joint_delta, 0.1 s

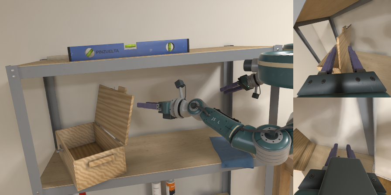R joints 65 60 -57 119 -152 69 -82, 505 -251 235, 91 -6 -40, -29 -79 -54, 29. L joints 63 42 -46 73 25 -25 -155, 635 280 283, 100 -8 -6, -8 -98 -18, 39. Torso joints 727. Camera 121 933 510, 59 -77 -23, -80 -60 -7

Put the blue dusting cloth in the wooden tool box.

R498500499500499498501500 L582442420351461559518500 T501
